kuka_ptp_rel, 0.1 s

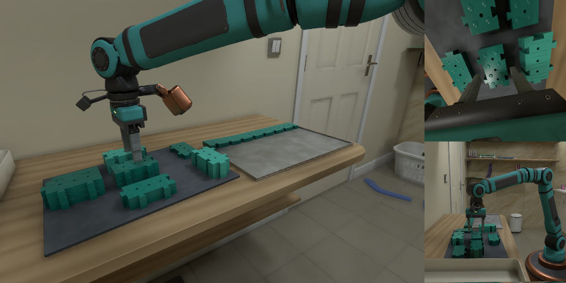R joints -29 18 85 0 77 119, 735 379 87, 0 0 -100, 100 1 0, 65. Camera 177 508 316, 77 -52 -36, -57 -82 -2

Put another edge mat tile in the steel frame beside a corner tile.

PTP_REL {A1 0.04, A2 0.03, A3 0.36, A4 0.00, A5 -0.39, A6 -0.04}
